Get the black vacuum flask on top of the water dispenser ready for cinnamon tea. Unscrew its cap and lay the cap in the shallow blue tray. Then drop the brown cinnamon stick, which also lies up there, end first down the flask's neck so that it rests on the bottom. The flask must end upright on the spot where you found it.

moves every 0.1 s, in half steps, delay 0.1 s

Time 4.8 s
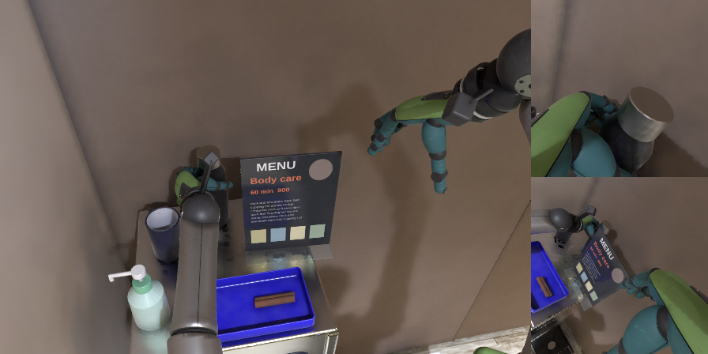C540 R548595374500600500437500578096t515488623i521606624m504606625r487607622l472604602e613615354 L464658441541552575588500453081t515502624i521406625m504405625r488404622l472402606e475653310

Lt500495500i500505500m500505500r500505500l501502501
Lt500495500i500505500m500505500r500505500l501503501
Lt500499500i500505500m500505500r500505500l500504502
Lt500501500i500505500m500505500r500505500
Li500505500m499500500r500505500l500505502
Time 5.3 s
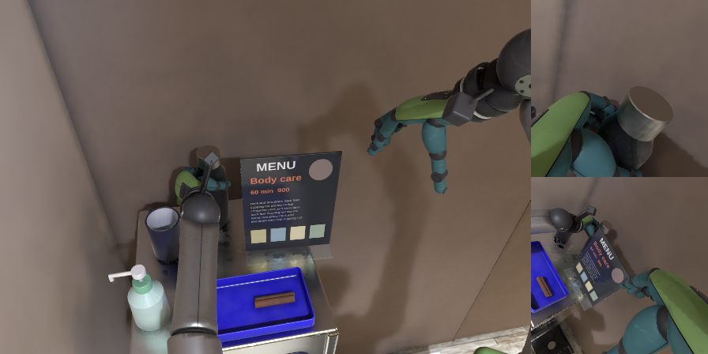C540 R548595374500600500437500578096t515488623i521606624m504606625r487607622l472604602e613615354 L464658441541552575588500453068t515496624i521414625m504412625r488412621l472406607e475653310

Lt500481500i500508500m500504500r500505500l500509501
Lt502461495i500516499m500508499r500503500
Lt504449487i499524496m501514498r500507499
Lt503452488i499525496
Lt503453487i499528495m500517497l500502500
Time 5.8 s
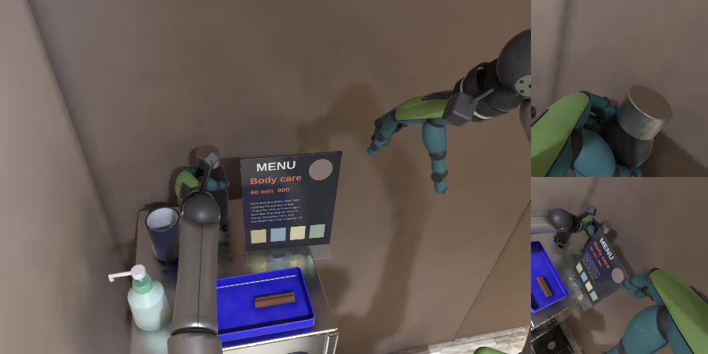C540 R548595374500600500437500578096t515488623i521606624m504606625r487607622l472604602e613615354 L464658441540552575588500453062t516491625i521415625m504412625r487416621l472416609e475653310

hold
Lr501508499
R498502500500502500500t500502501i500498501m500497500r500497500l500498501 L500496500
R489510505499508502500t500508501i500492501m500492500r500492500l500494503 L500482500
R480518509495518505500t500511501i500489501m500488500r500488500l500492504 L501464496
R472524513494528510500t500512500i500488500m500488500r500488500 L502450468503492503500
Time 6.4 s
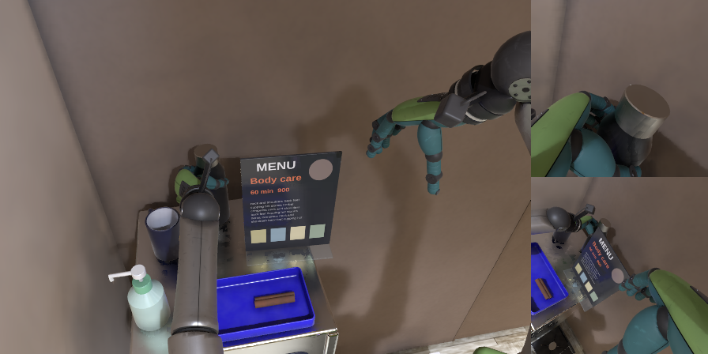C540 R546597375499600499443500582087t515496624i521597626m504598625r488598622l472599605e613615355 L464655441541552575588500453060t517490624i521418625m503413625r487416621l472418609e476653310

R467526517493534512500t500507501i500498500m500499500r500495500l501496502 L503444437506484507500
R465524517491538515500t501523500i500489501m500495500r500497500l501496502 L503454413506480507500t501454487r501509500e498418403
R464522519491542515500t500504500i500498500m500499500 L508470401507480504500e508418391
R464518519491542515500t500515499i500492500m500494500 L513484396507480504500e503436390
R463516518490540517500t499490499i500503499m500499500r500499500 L519488394506480507500e489464400
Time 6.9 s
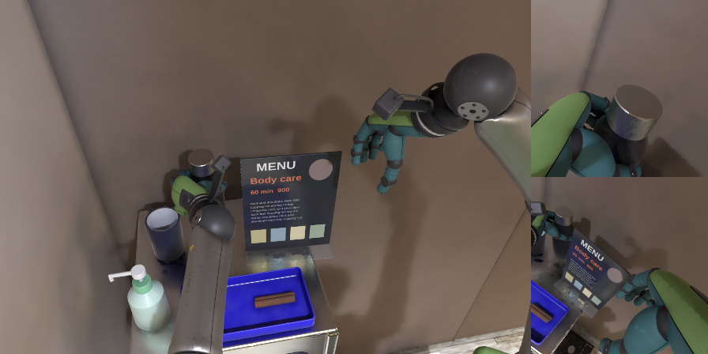C540 R537603380486599494472502596063t516512625i521588626m504592625r488592622l473593608e611616357 L465645421526549583594507467060t517490624i521418625m503413625r487416622l472418609e476637291

R463516518490540517500 L526492399506478509500e477488415
R465516517489540515500 L535492402507476511500e480496429
R462518512489540515500 L546494406506472515500t500454487m502516497r501509499e489498447
R461520508490542517500 L560496411505470519500e495498470
R460524504489542515500 L574498424504466524500e507494504
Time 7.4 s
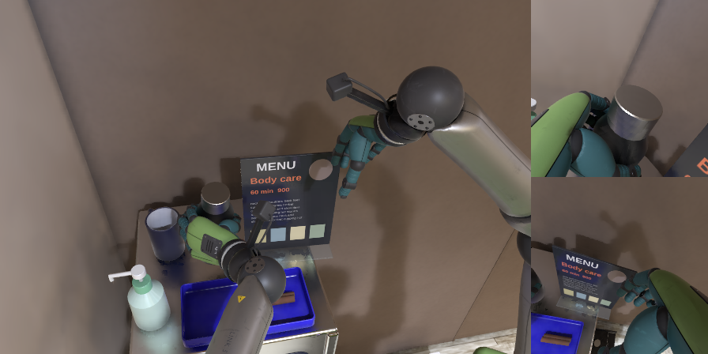C540 R525607384467594494513511599071t514504624i521590625m504590625r488591622l473593608e602616355 L475643392497544590597521493060t516490624i521418625m504413625r487416622l472418609e472632268

R458526498489540513500 L585500437502464526500e525486535
R459528494491534513500 L590502457501466527500e554470552
R462530489492530510500 L590506471498470523500e578460555
R470528489494524508500 L578504482498476517500e578464546
R477520489495516505500 L555504490499484511500
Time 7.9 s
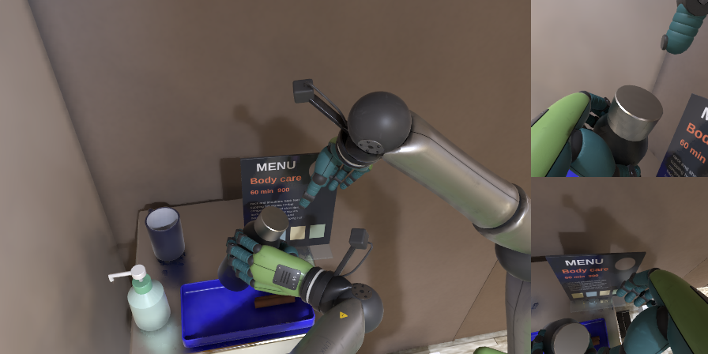C540 R515614382456590498539521590072t514504624i521590625m504590625r488591622l473593608e595617354 L495643381464539585589541519060t516490624i521418625m504414625r487416622l472418609e483626276

R486510493 L530502497
R495504497 L510502499499498502500
hold
hold
R496506493506496500500 L502498501
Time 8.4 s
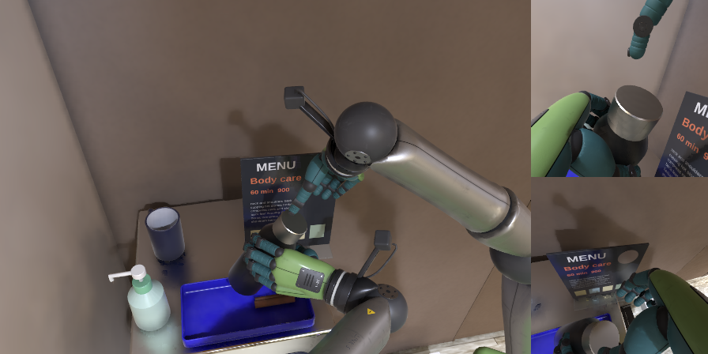C540 R512616381455589498543523587072t514504624i521590625m504590625r488591622l473593608e593618353 L499644380458538583586545523060t516490624i521418625m504414625r487416622l472418609e490623281

R490516486512492499500
R484526479516488498500e527490493
R480532478518484499500
R482534484514488499500
R485530491508494500500
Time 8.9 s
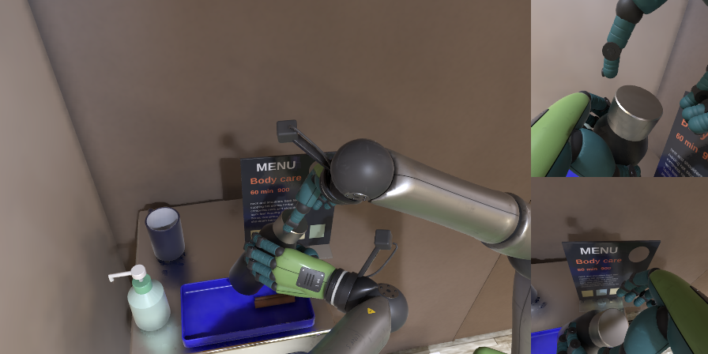C540 R509623377455589505534511593072t514504624i521590625m504590625r488591622l473593608e598616352 L500644380458538583586545523060t516490624i521418625m504414625r487416622l472418609e490623281

R487524499
R492516500
hold
Lt500454487i500525495m500516497r502509499
Rt501504500i500496500m500497500r500497500l500498501
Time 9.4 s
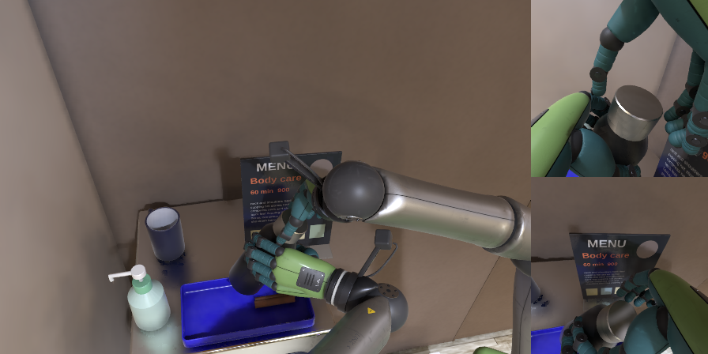C540 R506627377455589507533509594072t514504624i521590625m504590625r488591622l473593608e599616353 L500644380458538583586545523060t516490624i521418625m504414625r487416622l472418609e490623281

Rt501507500i500494500m500495500r500495500l500496501
Ri500494500m500495500r500495500l500495501
Rt500506500i500495500m500495500r500495500l500495500
Rt500505500i500495500m500495500r500495500l500495500
Rt500504500i500495500m500495500r500495500l500495500
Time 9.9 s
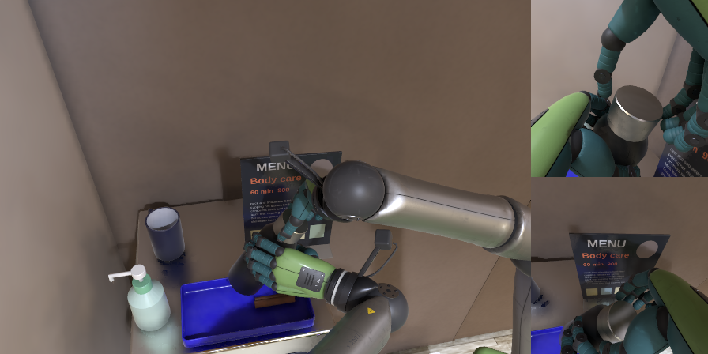C540 R506627377455589507533509594055t515512624i521581625m504583625r488583622l473585609e599616353 L500644380458538583586545523060t515491624i521418625m504414625r488416621l472418609e490623281

Rt500504500i500495500m500495500r500495500l500495500
Rt500504500i500495500m500495500r500495500l500495500
Rt500504500i500495500m500495500r500495500l500495500
Rt500499500i500499500m500499500r500494500l500495500
Rt501517498i500492499m500496499
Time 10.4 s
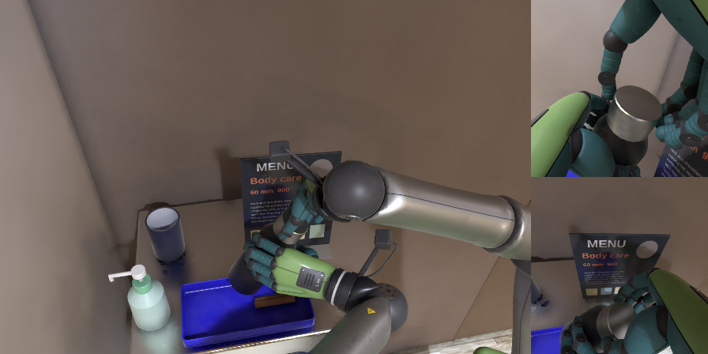C540 R506627377455589507533509594047t515516624i521576625m504578626r488576622l473577609e599616353 L500644380458538583587545523060t515491624i521418625m504414625r488416621l472418609e490623281

Rt503535490i499483496m500492497
Rt505545482i499475493m500487496
R500500500t506540484i499474493r500493498
Rt507541483i499470491m501484496r500492498l500496500
Ri499469491 L500500498500498500500
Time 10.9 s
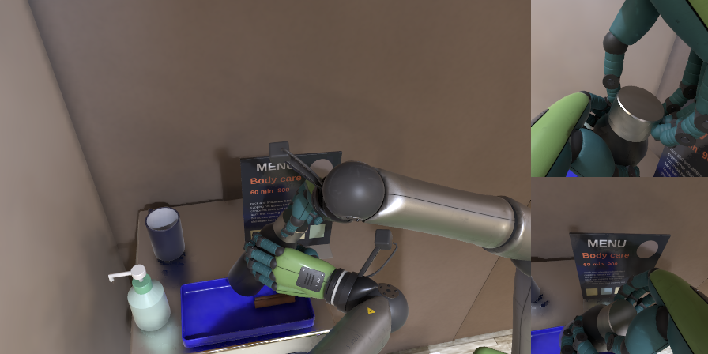C540 R506627377455589507532509594039t514523623i521577625m503577625r487573621l473575609e599616354 L500644380459538583587545523060t514491624i521418625m504414625r488416621l472418609e490623281

hold
hold
R501498498506490499500 L502498500497508503500
R503498495510480498500e518504522 L501498498492516502500
R502498493514474497500e523508533 L502498493490520502500
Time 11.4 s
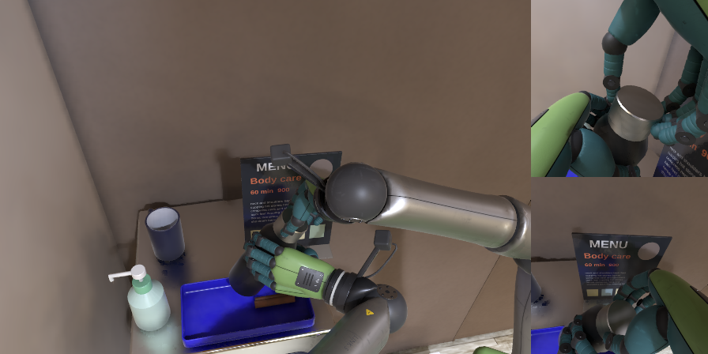C540 R507627377455589507528506596039t517522624i522576625m504575625r487570621l473571609e600616354 L500643380461540583587545519060t516491624i521418625m504414625r488416621l472418609e490623280

R502498493518468498500e527512541 L505498495488526503500e456518472
R504498491522458497500 L504498493484532504500e436532469
R503498489524450496500t494541482m502489496r501499501e541516549 L504498491483538504500
R505496488528444497500t489541482m502491497r500497500e542524560 L504498491479544505500m500512498
R508494490530440497500t487541483r500498500e545526557 L503496489476546504500t497458488r501510499
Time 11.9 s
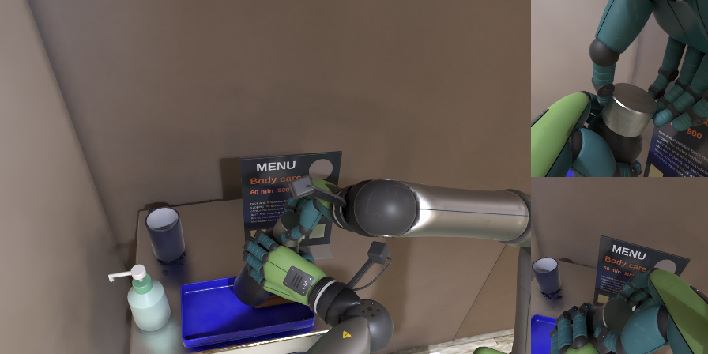C540 R508627373456590507492489599036t529523623i520577626m503571624r488566621l473571609e607619364 L501644378482550585587548490050t519485624i521422624m504417625r488416621l472418609e478628272

R509496494532440496500t484540483r500503501e548526550 L503496487478548503500i500520497r501511499l501505501
R510498498532440496500e548528550 L500494484478548501500t497467489i499513498r500511499l502508501
R511498495534440496500t479540483i500468490m503493497r500504501 L500494485476548502500t497468490m500503499
R513498495534438498500m503492497r499500500 L501494487475550500500
R511500495534440496500t481538483r500498499 L499492488477548500500i499514498r501510498l503508501
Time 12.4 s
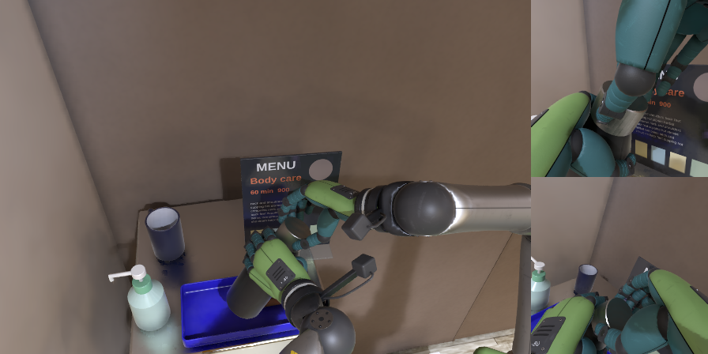C540 R510626370456589506439465571036t529526623i521579626m502574625r488568622l473571609e619628380 L505644376515568571570544443036t516477623i521427623m504426624r488421621l471416609e464639260

R511502493534440496500m503487496r500497499 L497492488477548500500
R513502493532442494500t486538483m502485495r501495499e520538540 L495490489477548500500
R514504490531440492500m503484495r501493498e512536538 L496490491478546501500
R513504486531438492500e502538539 L498490490478548501500t498470491r500506499l503507501
R514506488531440490500t492537483i498467490m502482494 L496490493476548502500r500504500l503506500
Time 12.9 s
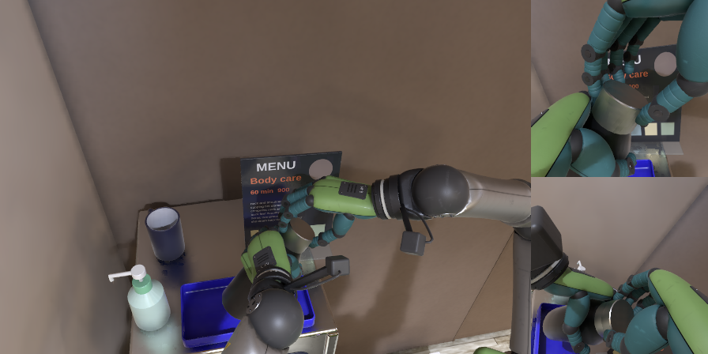C540 R512625368454588508414453519039t516524624i523578625m504578626r487571622l473571609e623638390 L507644372538581545539530413035t517477623i520427624m504427623r489423621l472417609e457647261

R514506488530440488500 L494490493476548502500t502468490i500515498r499501500l501502500
R514508488530440486500t495540482i498469491r502491498 L494490493476546504500
R513508486529438484500t498540483i497471492m501482495r502491498 L492490494476546504500
R513506486529440484500 L495490495476546504500m500502500r500506499l500504501
R513506486531440484500t504541483i497473493m500483495r502491498e452510506 L495492497475546506500e519498565
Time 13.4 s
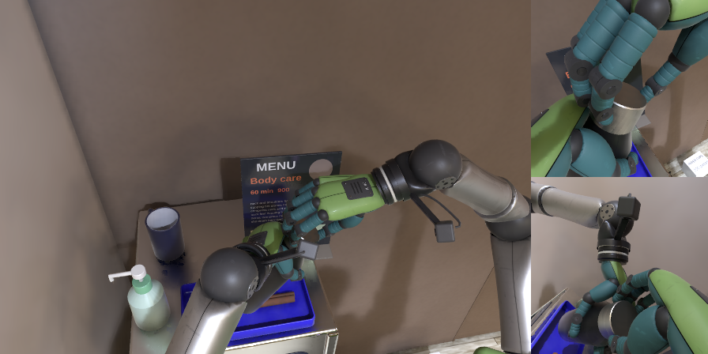C540 R514625365452587508418459460041t506521624i523575625m505578626r486574621l473571609e615647398 L509644369548587511498513401036t519477623i521427624m504426624r488420622l473415609e456652275

R513506486531440484500t506542483e448502499 L497494497473544507500e527490567
R513504484531440484500t511543483r502491498e443498494 L499494496473544507500i499515497l499504501e534490570
R512504483532440486500e439492487 L499496496472544505500e539488575
R510502483532442486500t514545483i497478494m500485496r501493499 L501496498472542505500
R510500483530446488500t516545482i497479493 L504496499473538507500t504468490
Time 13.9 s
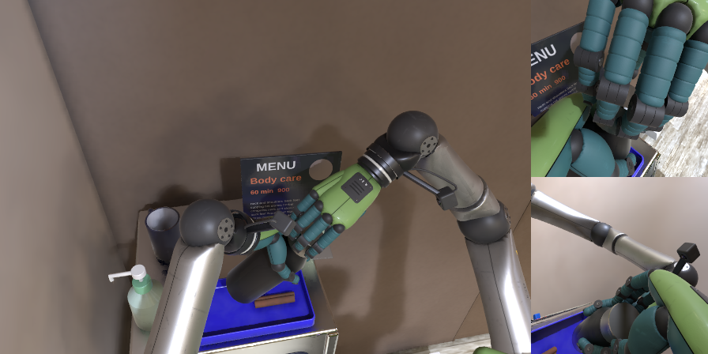C540 R516625364453588508446479418039t503519623i523571625m505575625r487574621l473571609e605649398 L510643365542588478461496408035t516477623i522428624m504426624r488420622l472414609e461652288

R508500483524454490500 L504498501477532506500
R506502484518464491500 L504498501481524505500
R502502485511478493500t510547481i499477493 L501498504484512504500
Lt505468490l501504501
Rt507550479i498473491m502485496r500498500l500497500
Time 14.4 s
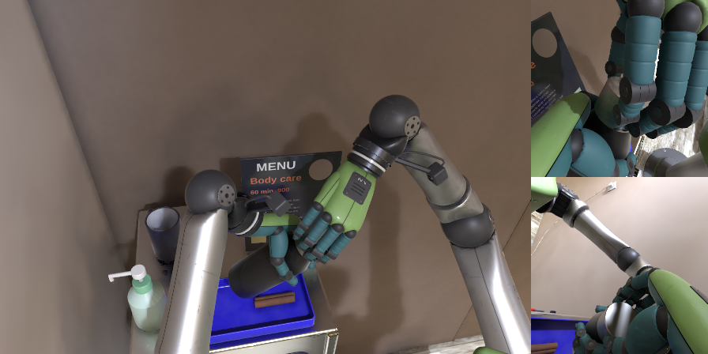C540 R518625363455589509472496404039t514519624i522572625m503573625r488569620l473571609e595646394 L511643363532586460441485420034t517477622i522428624m504427624r488420621l472414609e469650299

hold
R501502487t506547481i498474492m502486496l500497500
R503498487t505542485i499477493m502488496r500499501
R505496486t505538488i500480495m502489497
R505492486t505536489i500481495m502490497 Lt505468490r500506499
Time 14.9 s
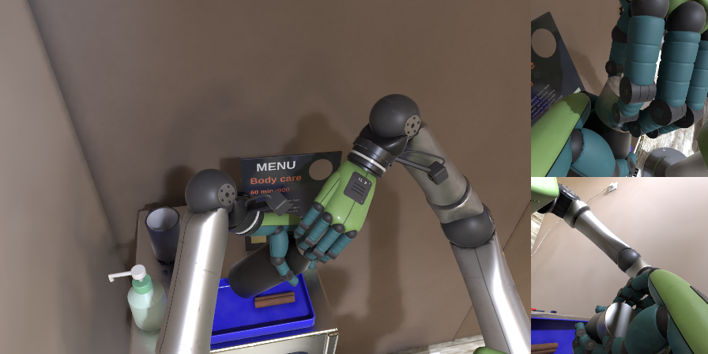C540 R518625363455589509472496404039t514518624i521572625m503572625r487568621l473568609e594646394 L511643363532586460441485421034t518477622i522428624m504427624r488421621l472414609e469650300

R507490486t504534491i499483496m502491498
Rt504533491i498484496m502492498r500499500
Rt504532492i498485496m502493498
R503496489i499486496m502494498
Rt504532492
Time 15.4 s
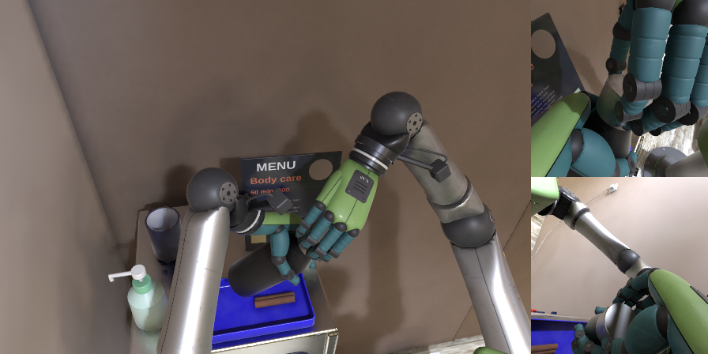C540 R518624363455589509472496404040t514516625i521571625m503571625r487567621l473568609e594645393 L511642363531586460441484421034t519476622i522428624m504427624r488421621l472414609e470650300

Rt504531493i499487497
R505496495499496504500m501495499r500497499
R506496500499494511500 Lt504469490i498514498l502503500
R507496504497494513500
R507496504499494511500e517510512
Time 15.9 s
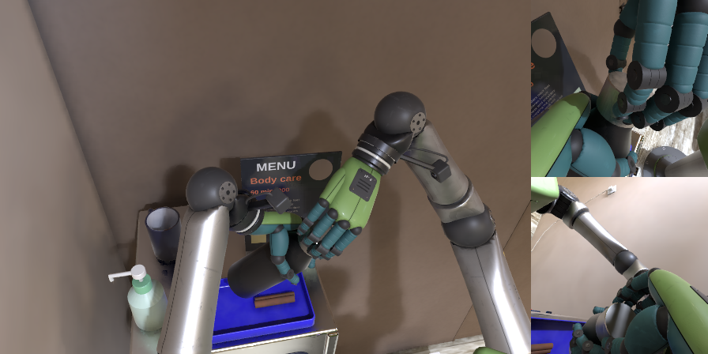C540 R519623364449586507475493403039t514518625i521572626m504572626r487567621l473568609e596647395 L511643364531586459441483421033t520476622i521427624m504427624r487421621l473415609e470650301

R507498502500496506500t504529493m501494498r501498500
R506496500499498504500t504528493i499485496
Ri499484496
Rr500496499
hold
R501500498
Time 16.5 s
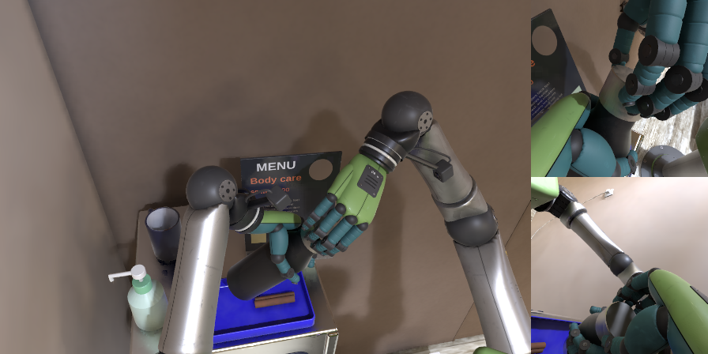C540 R520622364446584506477492403039t515519625i521573626m504572626r487567622l473568609e598648397 L511643364531585458442482421033t520475622i521427624m504427624r487421621l473415609e470650301

R501498498
R507492496
R513484495 Lt502470491i499516497m500501499r501504500l501503501
R519478495
R523474494
R523470494t502520496i499487497m502495498r501498499 L500498500500500500500
